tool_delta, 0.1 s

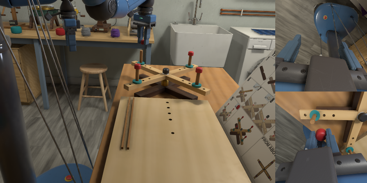R 34 237 1076, -1 100 4, 79 4 -62, 25. L -296 262 1045, 0 100 0, 39 0 -92, 94. Base. Camera 438, 1 42 91, 100 -3 0

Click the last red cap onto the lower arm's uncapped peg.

R515482499497498491475 L500500500 B500500500
